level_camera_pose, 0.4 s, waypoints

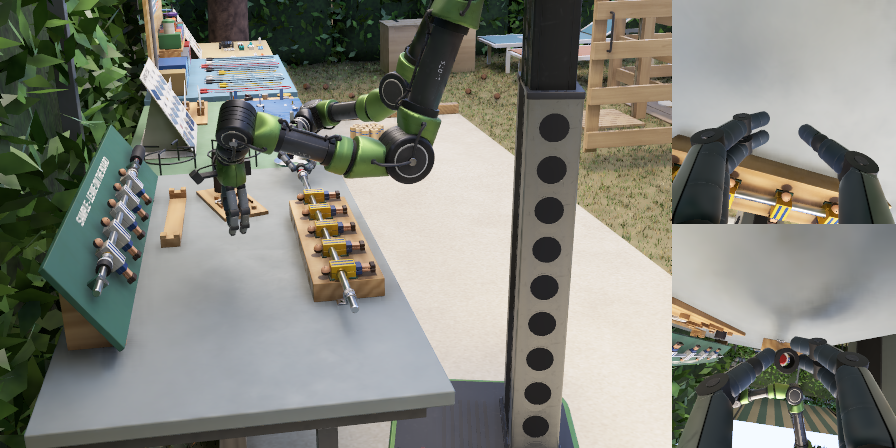R -119 643 2186, 11 53 -84, 92 26 28, 18, tips 0 -17 145, 12 15 145, -12 20 147. L -228 589 1608, 0 100 -1, -39 1 92, 31, tips 0 25 145, 12 -24 147, -12 -23 147. Base. Camera 1514, -1 35 94, 100 3 0
R470661796511553416592526528018t500500500i500500500m500500500 L443647652500600499461501592031t500500500i500500500m500500500 B500500500

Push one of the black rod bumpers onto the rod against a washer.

R470661794515552416591526532004t500503500i500499500m500492498 Lt500499500
